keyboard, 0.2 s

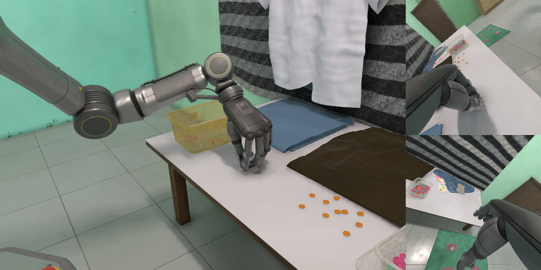R 158 114 -16, 0 100 0, 98 0 21, 114, tips 18 -13 147, 25 124 148, 5 125 149, -15 125 145, -33 123 122. L 73 431 759, 0 100 0, -56 0 83, 0, tips 17 -46 150, 25 -61 150, 4 -56 149, -15 -57 145, -32 -60 130. Camera 454, -3 41 91, 100 8 0

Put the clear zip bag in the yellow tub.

L> a3 r33 w6 q2
